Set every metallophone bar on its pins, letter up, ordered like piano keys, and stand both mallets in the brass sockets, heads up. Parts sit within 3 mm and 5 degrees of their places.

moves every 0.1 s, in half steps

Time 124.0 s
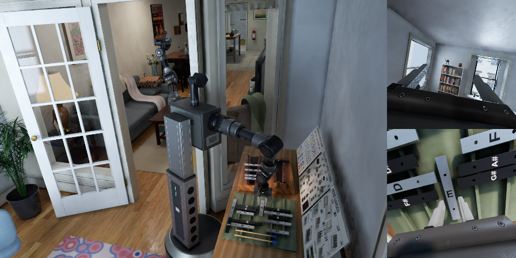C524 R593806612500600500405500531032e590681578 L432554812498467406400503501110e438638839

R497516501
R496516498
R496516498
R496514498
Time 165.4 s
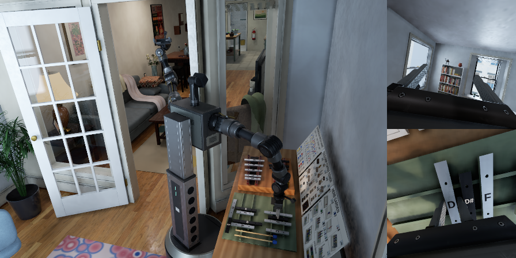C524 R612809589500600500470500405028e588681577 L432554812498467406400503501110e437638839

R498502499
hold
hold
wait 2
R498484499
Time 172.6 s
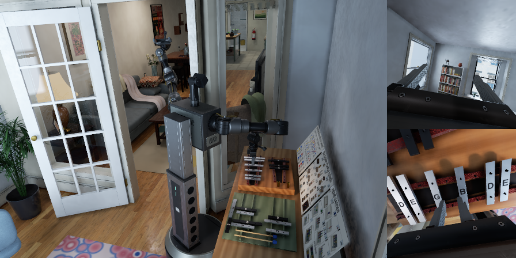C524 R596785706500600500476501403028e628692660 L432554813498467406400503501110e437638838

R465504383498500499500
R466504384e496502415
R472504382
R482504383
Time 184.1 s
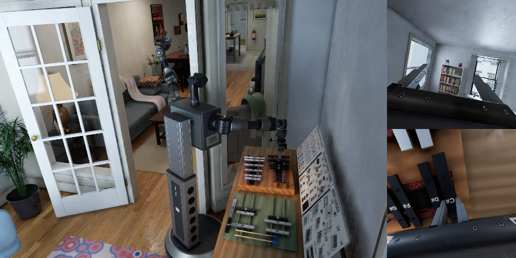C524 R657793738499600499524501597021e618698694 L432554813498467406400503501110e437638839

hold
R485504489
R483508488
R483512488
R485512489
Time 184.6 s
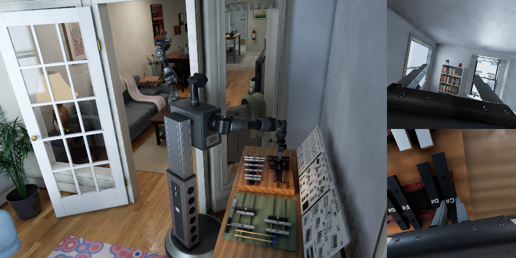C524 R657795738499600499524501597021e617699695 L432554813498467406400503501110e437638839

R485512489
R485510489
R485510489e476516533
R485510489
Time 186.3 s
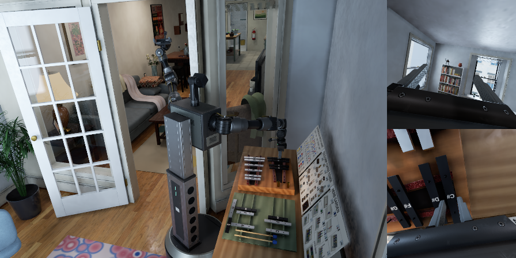C524 R656791738500600500523500597028e620696691 L432554813498467406400503501110e437638839

R457456439500470500500e528482423
R451480428500452500500e522494422
R444498416500438500500e519498423
R435504405500434500500e516494415
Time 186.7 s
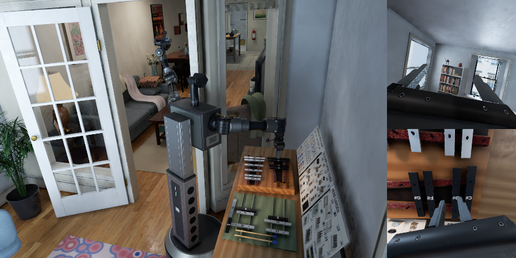C524 R648785725501600500495500600028e627692670 L432554812498467406400503501110e437638839

R430504401500432500500
R429504400499434502500
R429504398499434502500
R429506398500434500500
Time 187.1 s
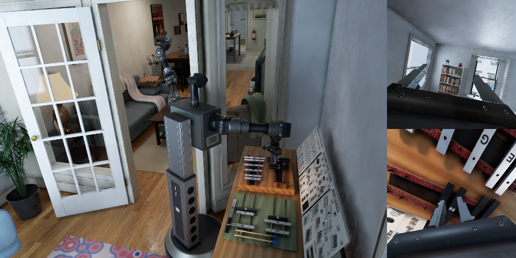C524 R634785706501600501451500587028e628690648 L432554813498467406400503501110e437638839

R429506398500434500500e491496422
R429504398500434500500e488492429
R432502402500434500500
R430504401500434500500
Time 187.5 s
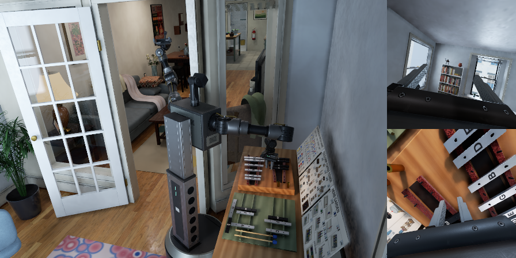C524 R621785686501600502418500557028e625688629 L432554812498467406400503501110e437638839

R430506401500434500500
R429506398500434500500
R431504399500434500500
R431504399500434500500
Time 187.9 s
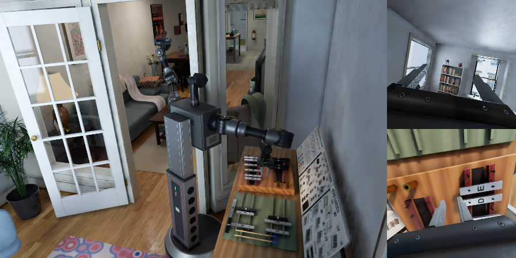C524 R607786666500600502401500515028e617689610 L433554812498467406400503501110e437638839

R432504402500436500500
R430504401500434500500
R430504401500434500500
R431504399500434500500
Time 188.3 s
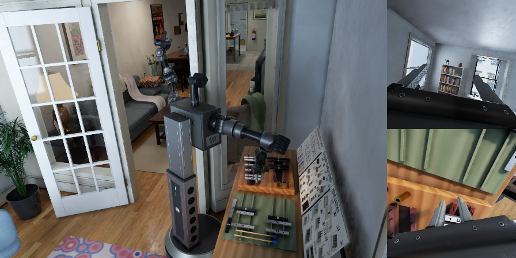C524 R594786647500600502404500470028e604686591 L432554812498467406400503501110e437638839

R429504398500434500500
R429506398502432501500
R430506401502432501500e414464433
R430506401500434500504e410466442
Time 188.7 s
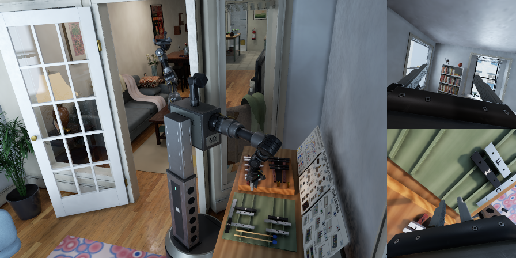C524 R580787628498600502427500432028e585678575 L432554812498467406400503501110e437638839

R432506406500432500500e407468449
R437506410502432501500
R446520421502442501500
R453540433500458500500
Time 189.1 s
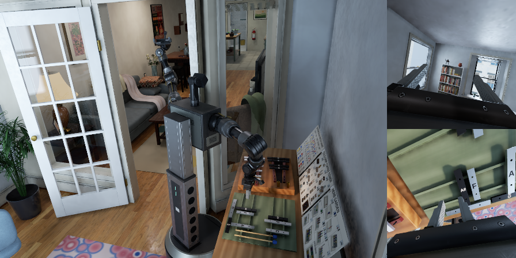C524 R568788610497600501463500407032e563672565 L432554812498467406400503501110e437638839

R469554456500476500500e497528497
R486554476500488500500e573520524
R495552491e647514559
R493540497e645512563
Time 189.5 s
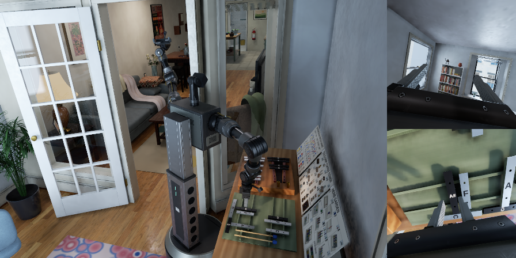C524 R565798604497600500473500404032e571674568 L432554812498467406400503501110e438638839

R492524503e579518540
hold
R494502499
hold
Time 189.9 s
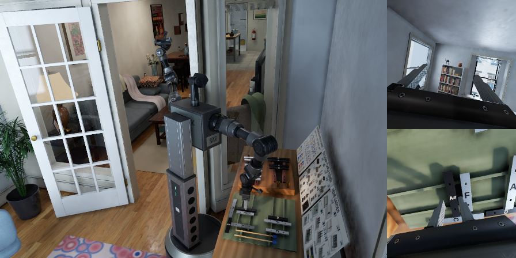C524 R564800605497600500473500404032e580676572 L433554813498467406400503501110e437638839

hold
hold
R499506502
R499506502
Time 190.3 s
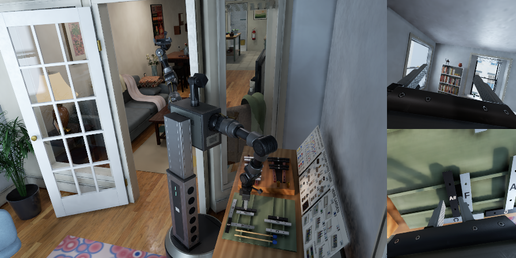C524 R565801605497600501473500404032e580676572 L433554812498467406400503501110e437638839

R497506501
hold
hold
hold
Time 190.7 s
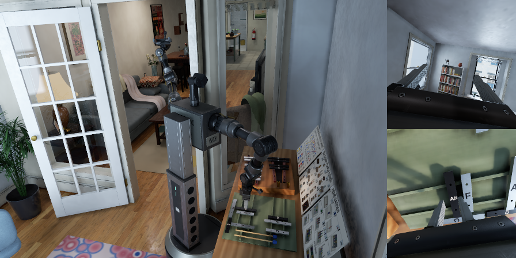C524 R565801605497600501473500404032e580677572 L432554812498467406400503501110e437638839

R494506499500500500496
R495510498501502498500e521508512
R493514497e531512518
R494516495501504498500e531516523
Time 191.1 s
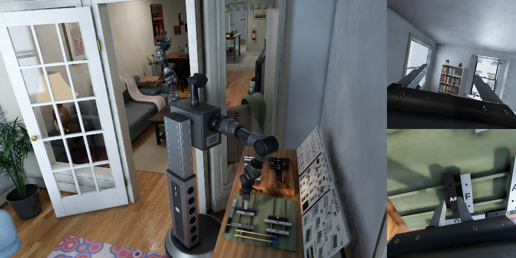C524 R565802605498600501472500404028e583678573 L432554812498467406400503501110e437638839

R490516493499504497500e533518519
R486516492e529518518
R486516492498502499500e525518518
R489516495
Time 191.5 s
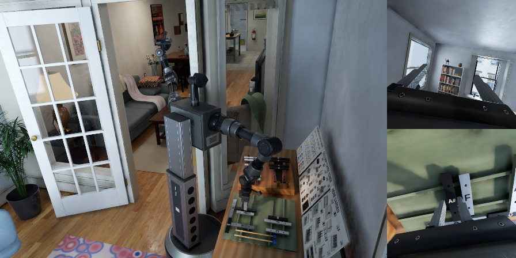C524 R564804604499600500471500404028e588681577 L433554812498467406400503501110e437638839

R496516500
R496516500
R493516497
R489516495
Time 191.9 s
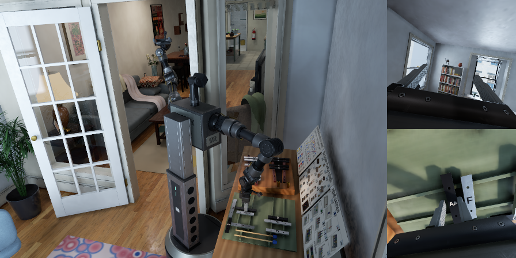C524 R566807605500600501470501405028e591684579 L433554812498467406400503501110e437638839

R485516493
R486516492
R487514494
hold
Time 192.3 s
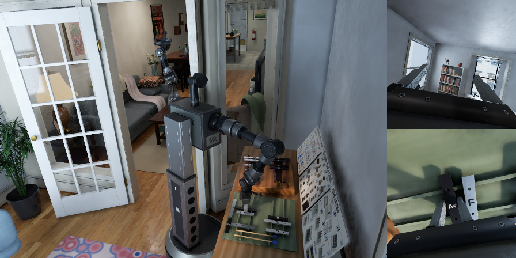C524 R565809605500600501470500405028e593687581 L432554812498467406400503501110e437638839

hold
hold
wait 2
R486502492
R483502490
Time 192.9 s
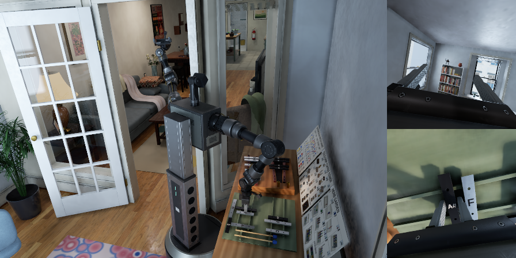C524 R565809604500600500470500405028e594687582 L433554812498467406400503501110e437638839

R483502490
hold
hold
R487504494500502500484
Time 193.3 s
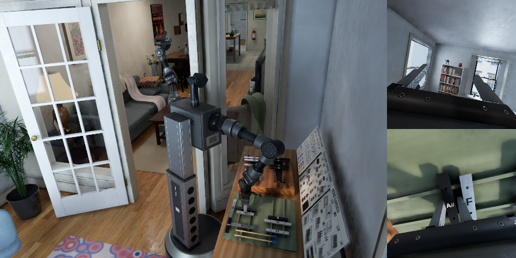C524 R564809604500600501470500405028e594687582 L432554812498467406400503501110e437638839

hold
hold
hold
hold
R489484495
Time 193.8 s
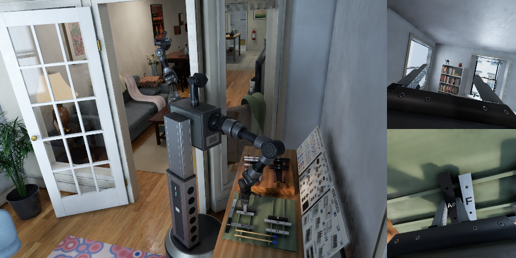C524 R564809604500600501470501405021e594688582 L432554812498467406400503501110e437638839

R489452495e461438465 Le505506502
R494420499e444400458
R501398507e441380465
R519406526e457398483
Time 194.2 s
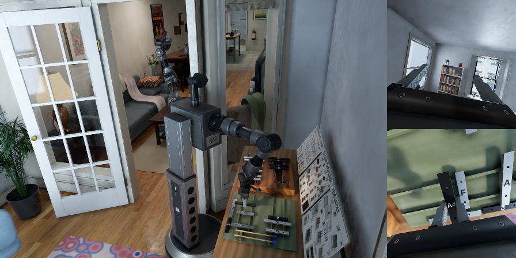C524 R563795603500600500469500405021e584671575 L433554812498467406400503501110e437638839

R544432555500498500500e485442500
R565464575
R577486583500498500500
R578500585500498500500
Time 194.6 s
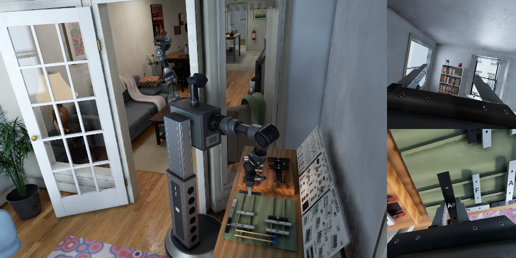C524 R575784617500600500470500404021e584664576 L432554813498467406400503501110e437638839

R578506590
R575504591501498498500
R577502592501498498500
R576502589
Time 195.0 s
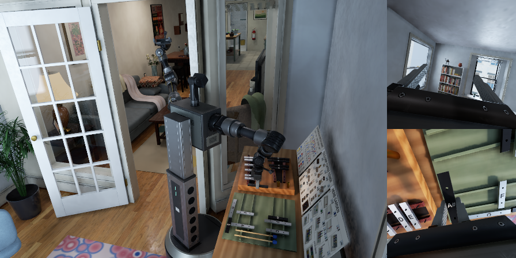C524 R591785635500600501472501404021e595678582 L432554812498467406400503501110e437638839

R577502592498498499500
R578502590e570582584
R580502591500498500500
R578502590
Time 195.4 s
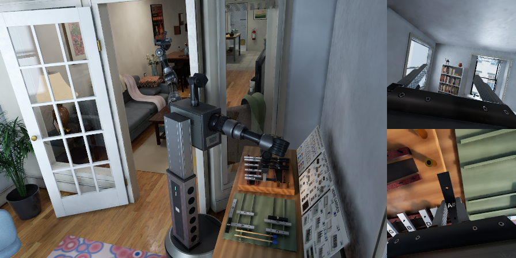C524 R607785653500600500473500404021e606692595 L433554812498467406400503501110e437638839

R574502590500498500500e560548601
R575500591e561528608
R577500592499496497500e559510612
R577500592e557494618
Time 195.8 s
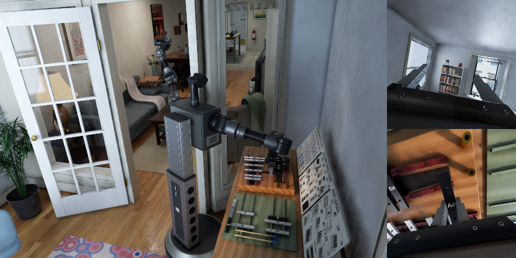C524 R623785671499600500474500403021e616697612 L432554812498467406400503501110e437638839

R577500592e552482620
R573508585501498498500e544480618
R568520579e534494616
R551534558e519516594
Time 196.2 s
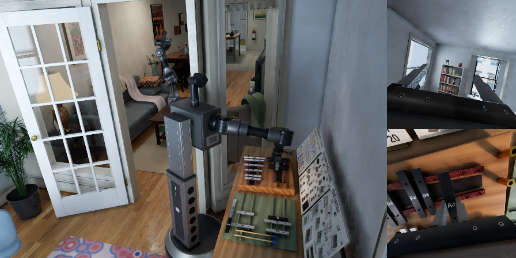C524 R638786688499600500475500403021e625693631 L432554813498467406400503501110e437638839

R529544533
R507540508
R497524497
hold
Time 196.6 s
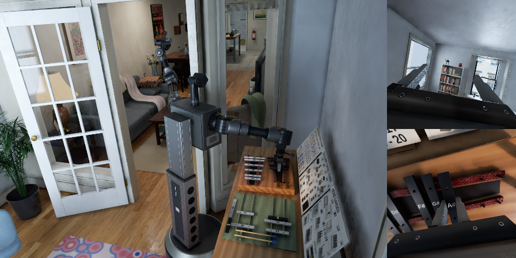C524 R642793693500600500475500403021e625697638 L433554813498467406400503501110e437638839

hold
hold
hold
hold
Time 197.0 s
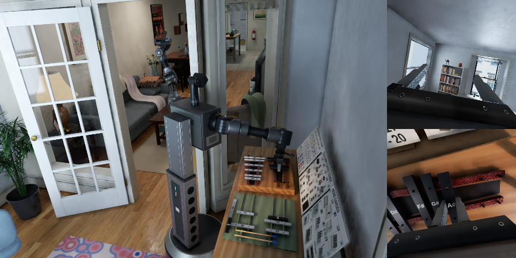C524 R642793692500600500475500403021e625697637 L432554813498467406400503501110e437638839

R498500499
R502498501
hold
hold
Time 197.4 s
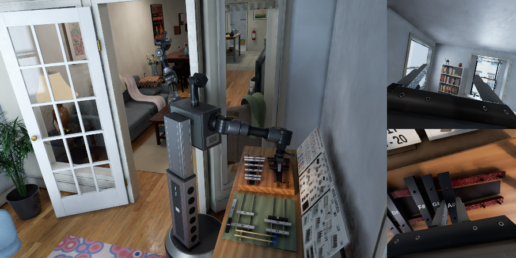C524 R643793693500600500475500403021e625697638 L432554812498467406400503501110e437638839

hold
R496502500
R496508500
R496512498
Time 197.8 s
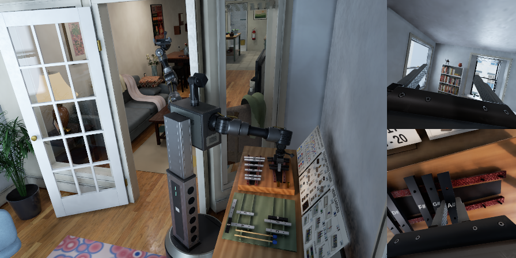C524 R643793693500600500475500403021e625697638 L432554812498467406400503501110e437638839

R498514499
R498512499
R498512499
R496512498
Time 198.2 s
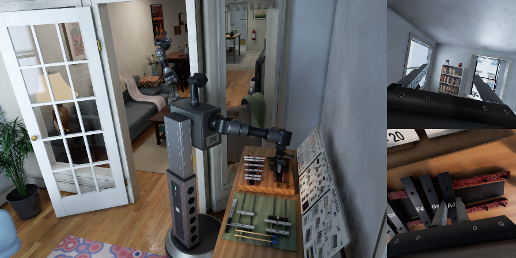C524 R643796693500600500476500403021e625699639 L432554812498467406400503501110e437638839

R496512498
R496512498
R498508499
hold
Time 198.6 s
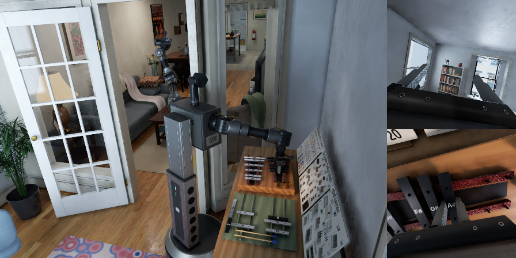C524 R643798693500600500475500403021e625700639 L432554812498467406400503501110e437638839

hold
hold
hold
R496502498500500500510
R496502498500500500507
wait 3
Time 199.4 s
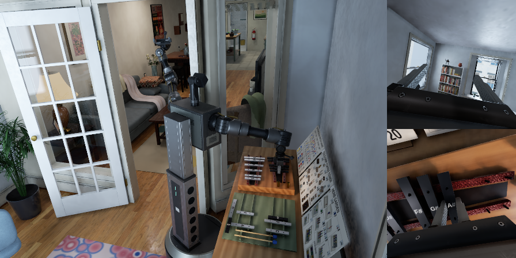C524 R643798693500600500476500403025e625700639 L432554812498467406400503501110e437638839

hold
R498502499
hold
R498482499
R496452498
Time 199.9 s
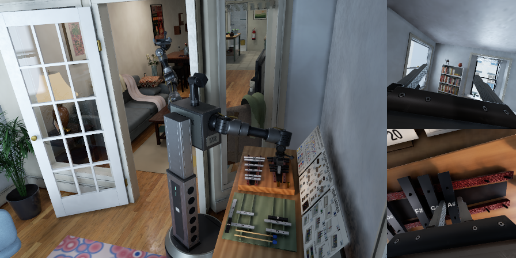C524 R643796693500600500476500403028e625699639 L433554812498467406400503501110e437638839

R487432490500504500500
R469436475500510500500
R449456457500520500500
R437480445500530500500
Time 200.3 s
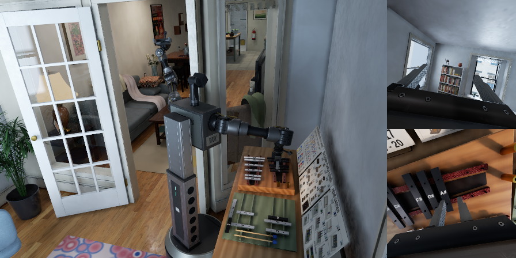C524 R636785688501600500467501406028e624694631 L432554813498467406400503501110e437638839

R425498438499538502500
R418504433499542502500e486500454
R414504428499542502500e484496453
R412504428500542500500
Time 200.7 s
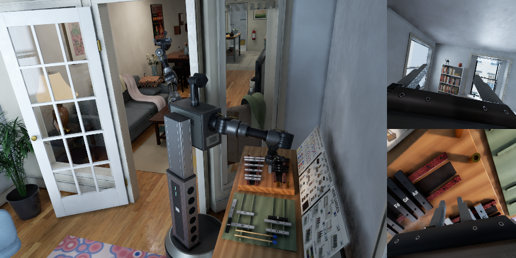C524 R621785675500600500442500419028e620693618 L433554812498467406400503501110e437638839

R412504428500542500500
R414504428500540500500
R415504427499540502500
R415506427499542502500
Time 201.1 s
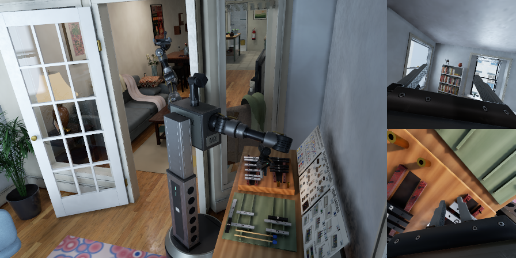C524 R604786661500600500421500438028e614692606 L432554812498467406400503501110e437638839

R415506427499542502500
R416506427500542500500
R429504424500540500500
R444504416500540500500
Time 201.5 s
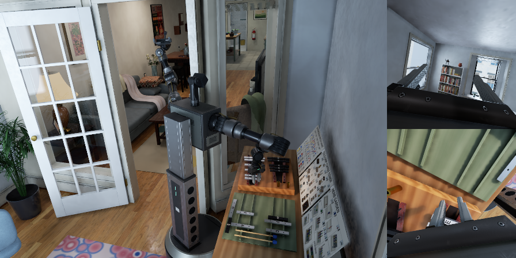C524 R589786646500600500407500464028e606690594 L432554813498467406400503501110e437638839

R454506407502540501500
R451506399502540501500
R441506397502540501500e426440434
R427506399500538500500e426444445
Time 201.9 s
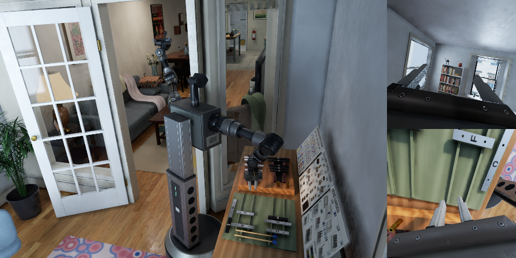C524 R578787627500600499400500491028e590678579 L433554812498467406400503501110e437638839

R415508407502536501500e430454456
R403508417502536501500e437464465
R399508433502538501504e462476481
R397508447502538501500e495494498
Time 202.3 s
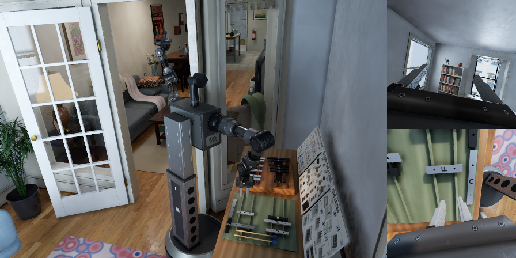C524 R561787612500600500401500516032e575669570 L432554812498467406400503501110e437638839

R411508469501532503500e561528534
R431514493502522501500e603572555
R445518515502516501500e598602559
R452520518500512500500e560614547
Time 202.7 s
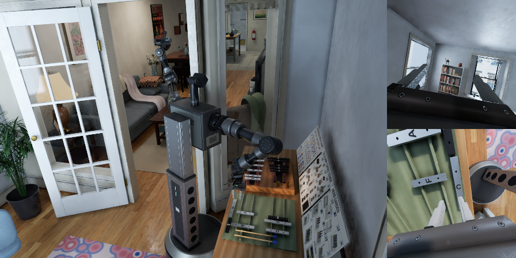C524 R551790612500600502405499530032e589680578 L433554813498467406400503501110e437638839

R447530505497510501500e532604532
R457548498e515590526
R480550506e506554516
R491530505
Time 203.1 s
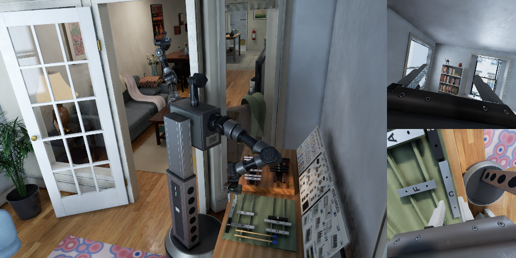C524 R545797612499600500406499533032e593699583 L432554812498467406400503501110e437638839

hold
hold
hold
hold
